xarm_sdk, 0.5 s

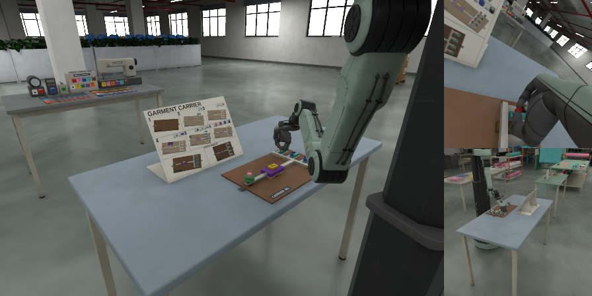R 647 -188 887, 4 -1 -100, 100 -9 4, 3, tips 22 39 129, 25 69 131, 8 54 76, -14 52 67. Base. Camera -323 489 1387, 86 -33 -40, -36 -93 0
arm.set_servo_cartesian([647.0, -188.3, 887.4, 177.8, 0.1, 85.0])
arm.set_gripper_position(20)
arm.move_thumb(22.2, 39.5, 128.5)
arm.move_index(24.6, 68.5, 130.5)
arm.move_middle(8.4, 54.1, 76.0)
arm.move_ring(-14.3, 52.1, 67.2)
base.move(0.0, 0.0, 0.0)

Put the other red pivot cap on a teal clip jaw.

arm.set_servo_cartesian([645.6, -187.9, 874.9, 177.8, 0.1, 85.0])
arm.set_gripper_position(0)
arm.move_thumb(22.7, 44.1, 126.8)
arm.move_index(24.7, 63.9, 128.2)
arm.move_middle(8.4, 54.1, 75.9)
arm.move_ring(-14.3, 52.2, 67.2)
